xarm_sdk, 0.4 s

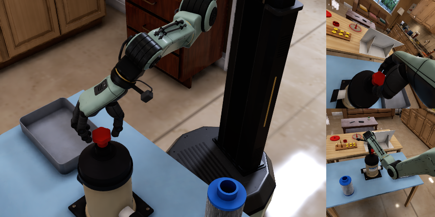R 675 328 350, 0 1 -100, 96 -27 0, 51, tips 20 21 148, 27 90 150, 5 91 150, -16 91 146. Camera 904 1094 1155, -35 -65 -67, -88 47 1
arm.set_servo_cartesian([675.1, 327.8, 350.4, -179.9, -0.6, 74.2])
arm.set_gripper_position(374)
arm.move_thumb(20.0, 21.0, 148.2)
arm.move_index(26.9, 90.4, 150.3)
arm.move_middle(5.1, 91.1, 149.7)
arm.move_ring(-16.2, 91.4, 145.6)

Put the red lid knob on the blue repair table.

arm.set_servo_cartesian([674.8, 328.6, 349.9, -180.0, 0.2, 42.2])
arm.set_gripper_position(355)
arm.move_thumb(19.0, 23.0, 149.2)
arm.move_index(26.9, 87.4, 150.3)
arm.move_middle(5.1, 89.1, 149.7)
arm.move_ring(-16.2, 89.4, 145.6)
